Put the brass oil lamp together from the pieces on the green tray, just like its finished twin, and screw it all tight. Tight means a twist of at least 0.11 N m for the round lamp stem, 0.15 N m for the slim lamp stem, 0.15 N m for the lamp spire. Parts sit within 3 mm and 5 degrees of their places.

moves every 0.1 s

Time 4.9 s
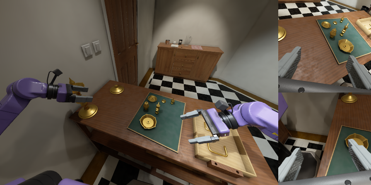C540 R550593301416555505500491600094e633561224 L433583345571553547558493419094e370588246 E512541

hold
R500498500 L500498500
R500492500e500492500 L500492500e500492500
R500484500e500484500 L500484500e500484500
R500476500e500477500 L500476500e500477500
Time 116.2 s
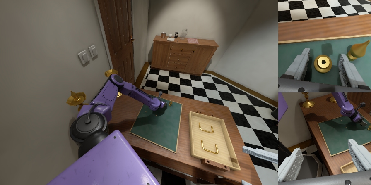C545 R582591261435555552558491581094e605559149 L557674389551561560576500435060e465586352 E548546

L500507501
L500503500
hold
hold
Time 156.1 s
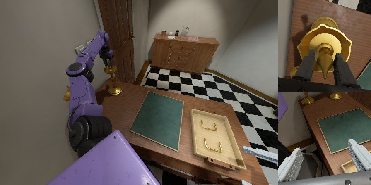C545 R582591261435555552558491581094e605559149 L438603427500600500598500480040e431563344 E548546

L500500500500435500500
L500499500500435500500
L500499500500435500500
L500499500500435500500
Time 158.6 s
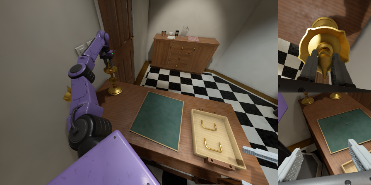C545 R582591261435555552558491581094e605559149 L438603427500600500400500504029e431565345 E548546

L500500500500513500494
L500500500500535500500
L500500500500554500500
L500500500500563500500
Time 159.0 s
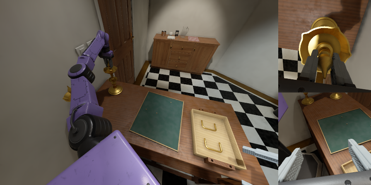C545 R582591261435555552558491581094e605559149 L438603427500600500408500539029e431565345 E548546

L500500500500565500500
L500500500500565500500
L500500500500565500500
L500500500500565500500
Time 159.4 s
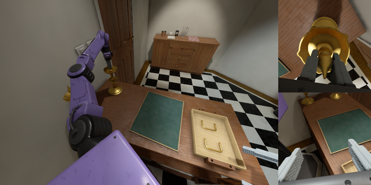C545 R582591261435555552558491581094e605559149 L438603427500600500467500594029e431565345 E548546

L500500500500566500500
L500500500500566500500
L499500500500565500500
L500500500500565500500
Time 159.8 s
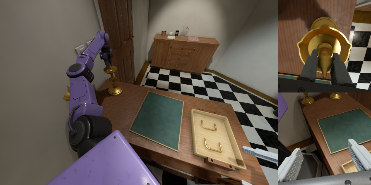C545 R582591261435555552558491581094e605559149 L438603427500600500548500588029e430564344 E548546

L500500500499565500500
L500500500499565500500
L500500500500565500500
L500500500500566500500
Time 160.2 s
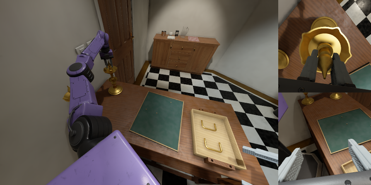C545 R582591261435555552558491581094e605559149 L438603427500600500597500523029e431563345 E548546

L500500500500566500500e500503500
L500500500500566500500
L500500500500565500500
L500500500500565500500
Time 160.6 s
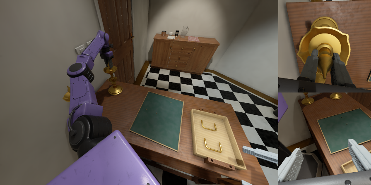C545 R582591261435555552558491581094e605559149 L438603427500600500582500443029e431564345 E548546

L500500500500565500500
L500500500500566500500
L500500500500554500500
L500500500500532500504
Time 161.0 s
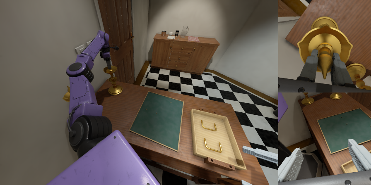C545 R582591261435555552558491581094e605559149 L438603427500600500517500401029e431563344 E548546

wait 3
L499500500500501500504
hold
hold
L500500500500501500515
L500500500500501500511
hold
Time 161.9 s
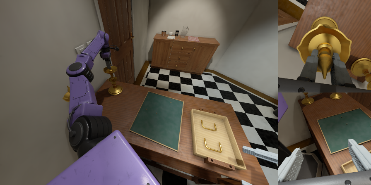C545 R582591261435555552558491581094e605559149 L438603427500600500507500400029e431563344 E548546

hold
hold
hold
L500500499500500500500
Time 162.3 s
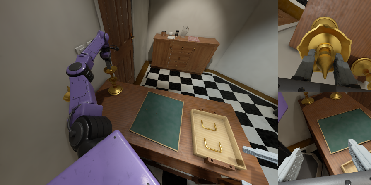C545 R582591261435555552558491581094e605559149 L438603427500600500506500400040e431563344 E548546

hold
hold
hold
L500495500500500500540
L500489500500500500540
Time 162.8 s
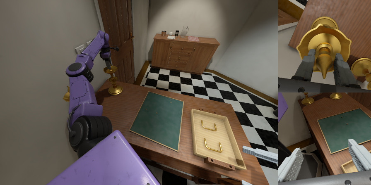C545 R582591261435555552558491581094e605559149 L438603426500600500507500400046e430563344 E548546

L500479500500500500540
L501470500500500500518
L503462498
L508459496
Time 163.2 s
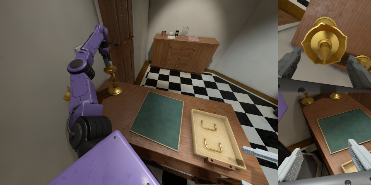C545 R582591261435555552558491581094e605559149 L438593426500600500506500400094e434558345 E548546

L519464490
L530472485
L538482481
L539490481
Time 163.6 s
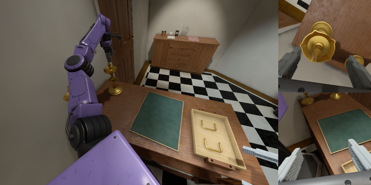C545 R582591261435555552558491581094e605559149 L447582422499600500506500400094e433554344 E548546

L532496484
L522498489
L512500494
hold
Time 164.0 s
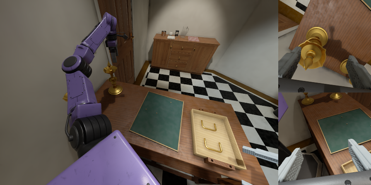C545 R582591261435555552558491581094e605559149 L456580418499600500506500400094e431555343 E548546

hold
hold
hold
hold
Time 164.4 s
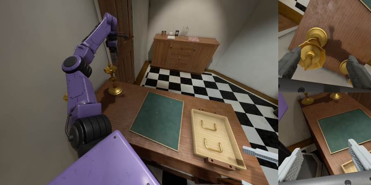C545 R582591261435555552558491581094e605559149 L457580417500600500506500400094e432555343 E548546

hold
hold
hold
hold
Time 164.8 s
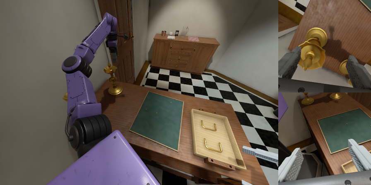C545 R582591261435555552558491581094e605559149 L457580417500600500506500400094e431555343 E548546

hold
hold
hold
hold
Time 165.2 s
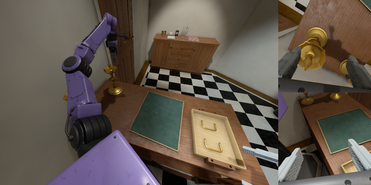C545 R582591261435555552558491581094e605559149 L457580417500600500506500400094e432555343 E548546

done
